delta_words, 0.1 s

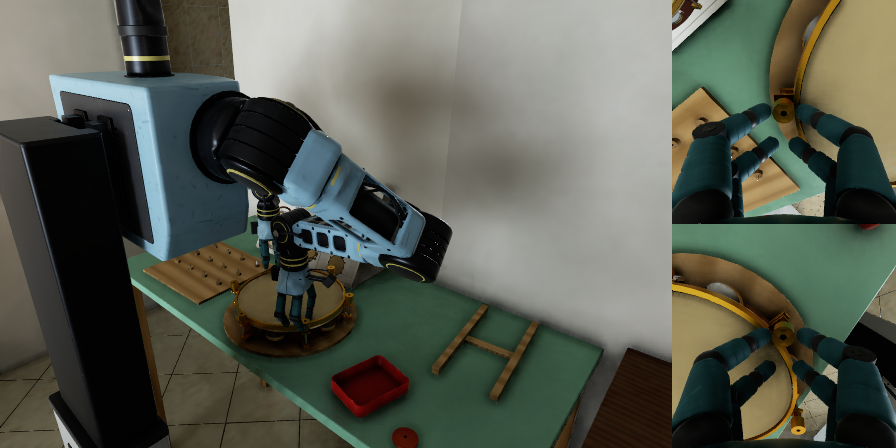R -87 570 831, 1 100 0, -34 1 -94, 23, tips 19 -20 131, 19 20 131, -19 16 130, -19 -16 130. L -178 569 1103, 0 100 0, 27 0 -96, 22, tips 18 19 131, 19 -20 131, -19 -13 129, -19 13 129. Base. Camera 651, 0 38 92, 100 0 0

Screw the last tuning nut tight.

R near 13 tipnear 1 ccw 39 open 1t500500501i500500500m500503501r500497501 L right 7 near 11 ccw 42 open 1t500501501i500500500m500494502r500506502 B500500500
